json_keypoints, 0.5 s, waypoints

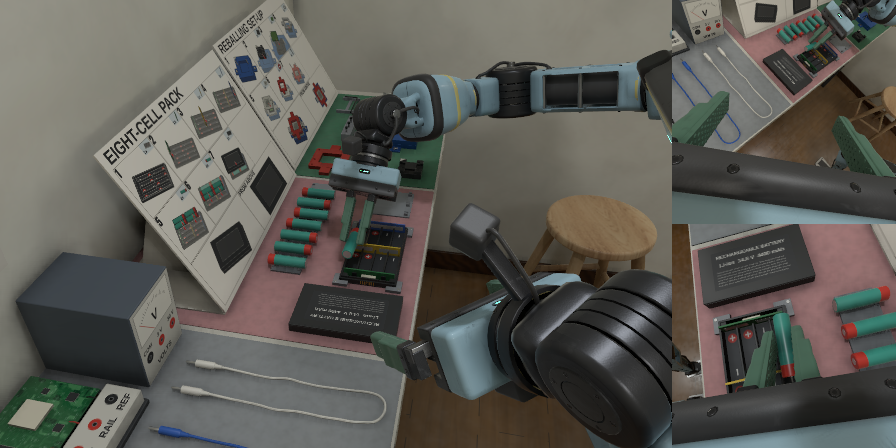R 616 -41 53, 10 67 -74, 100 -7 7, 17. L 460 350 272, 45 -67 -59, -79 -61 9, 110. Base. Camera 468 725 634, 18 -79 -58, -98 -21 -2
{"right": {"points": [604.5, -121.1, 141.4, 597.6, -39.6, 51.6, 634.4, -42.2, 54.1]}, "left": {"points": [405.5, 429.7, 343.3, 408.6, 310.0, 277.8, 510.7, 389.7, 266.1]}, "base": [0.0, 0.0, 0.000]}

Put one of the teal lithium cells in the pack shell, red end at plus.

{"right": {"points": [604.5, -111.8, 135.3, 601.0, -31.0, 46.1, 621.1, -31.1, 47.5]}, "left": {"points": [405.4, 429.4, 343.5, 408.6, 309.8, 277.7, 510.7, 389.5, 266.4]}, "base": [-0.4, -0.4, 0.000]}
